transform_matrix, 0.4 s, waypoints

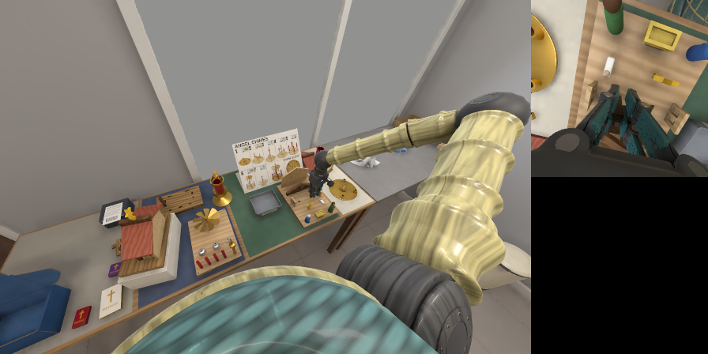R 528 -592 62, -1 0 -100, 10 100 0, 13. Base. Camera 120 -42 826, 60 -35 -72, -50 -86 0
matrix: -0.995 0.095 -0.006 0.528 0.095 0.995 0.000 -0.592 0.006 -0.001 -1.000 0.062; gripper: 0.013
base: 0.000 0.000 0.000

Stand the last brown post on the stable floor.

matrix: -0.995 0.095 -0.005 0.530 0.095 0.995 -0.001 -0.587 0.005 -0.002 -1.000 0.108; gripper: 0.000
